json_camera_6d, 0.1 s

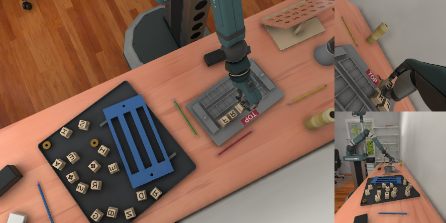R 269 -26 1022, -7 43 90, 67 69 -28, 12, tips 15 28 125, 15 65 125, 7 44 70. Base. Camera 1849, 0 -24 -97
{"arm": {"position": [0.269, -0.026, 1.022], "rotation": [0.737, -0.583, 0.342, 0.672, 0.688, -0.275], "gripper": 0.012, "thumb": [0.015, 0.028, 0.125], "index": [0.015, 0.065, 0.125], "middle": [0.007, 0.044, 0.070]}, "base": [0.000, 0.000, 0.000]}

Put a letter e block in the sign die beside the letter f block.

{"arm": {"position": [0.275, -0.021, 1.058], "rotation": [0.733, -0.591, 0.337, 0.677, 0.681, -0.279], "gripper": 0.000, "thumb": [0.015, 0.031, 0.124], "index": [0.016, 0.062, 0.124], "middle": [0.007, 0.044, 0.070]}, "base": [0.000, 0.000, 0.000]}
